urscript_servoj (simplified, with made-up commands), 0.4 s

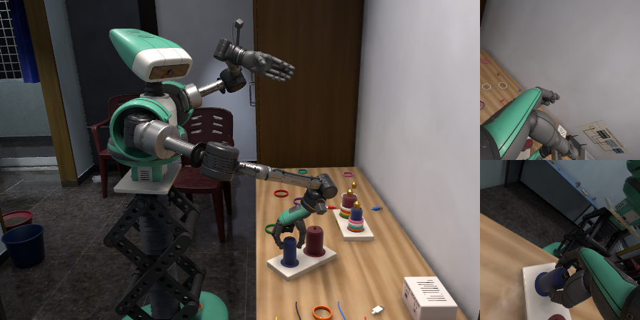R joints 83 33 -102 50 109 -105 -157, 483 -297 88, 0 0 -100, -99 11 0, 39, tips 15 19 125, 24 74 125, 6 74 125, -11 40 66, -22 40 59. L joints 108 30 -63 118 -128 84 -21, 459 -63 611, 50 -84 -20, -80 -54 26, 96, tips 15 12 123, 21 -106 124, 4 -106 125, -13 -107 122, -28 -104 102. Torso joints 305. Base. Camera 397 -1356 742, -5 94 -33, 100 4 -4
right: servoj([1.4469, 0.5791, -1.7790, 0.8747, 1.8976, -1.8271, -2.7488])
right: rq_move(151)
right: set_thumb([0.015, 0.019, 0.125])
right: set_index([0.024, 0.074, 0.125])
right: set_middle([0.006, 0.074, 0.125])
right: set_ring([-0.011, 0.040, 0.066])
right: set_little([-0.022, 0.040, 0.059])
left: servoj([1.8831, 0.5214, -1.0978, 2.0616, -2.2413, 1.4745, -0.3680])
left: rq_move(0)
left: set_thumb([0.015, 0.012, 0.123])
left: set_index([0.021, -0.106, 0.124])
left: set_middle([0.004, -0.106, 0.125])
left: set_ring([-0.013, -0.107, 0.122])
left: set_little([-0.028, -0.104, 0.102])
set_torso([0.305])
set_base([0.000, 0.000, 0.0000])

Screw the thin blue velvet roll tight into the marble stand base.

right: servoj([1.4050, 0.7610, -1.6917, 0.9685, 2.1329, -1.5983, -2.1976])
right: rq_move(201)
right: set_thumb([0.017, 0.039, 0.121])
right: set_index([0.023, 0.065, 0.124])
right: set_middle([0.006, 0.066, 0.123])
right: set_ring([-0.010, 0.040, 0.064])
right: set_little([-0.021, 0.040, 0.056])
left: servoj([1.8852, 0.5206, -1.0965, 2.0608, -2.2398, 1.4760, -0.3686])
set_base([0.000, 0.000, 0.0001])
